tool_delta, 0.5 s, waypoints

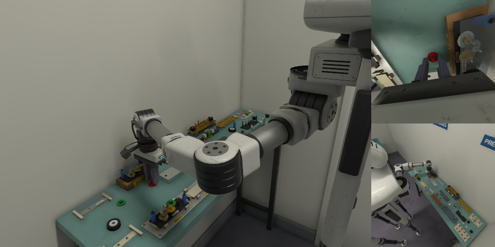R -143 521 755, 0 100 0, -78 0 63, 24. Base. Camera 1347, -2 39 92, 100 5 0

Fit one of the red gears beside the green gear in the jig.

R500500507500500500476 B500500500
